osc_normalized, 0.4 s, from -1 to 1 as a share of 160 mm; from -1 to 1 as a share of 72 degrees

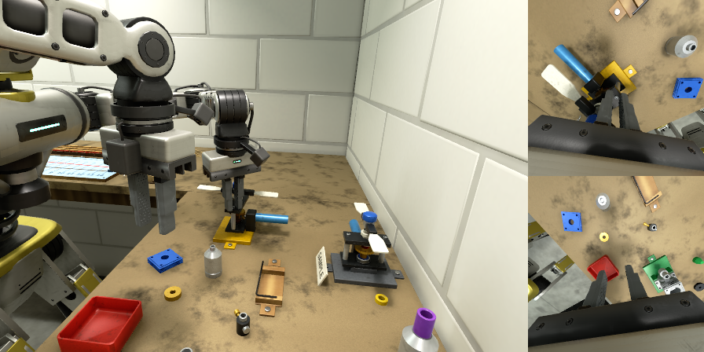R 393 -189 1020, 0 0 -100, 91 -41 0, 32. L 460 53 938, 1 9 -100, -83 -55 -6, 12. Base. Camera 553 -536 1210, -5 94 -33, 100 6 3

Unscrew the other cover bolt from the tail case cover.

[0.000, 0.000, 0.000, 0.000, 0.000, 0.000, 0.42, 0.001, 0.002, -0.006, -0.002, -0.004, -0.005, 1.00, 0.000, 0.000, 0.000]
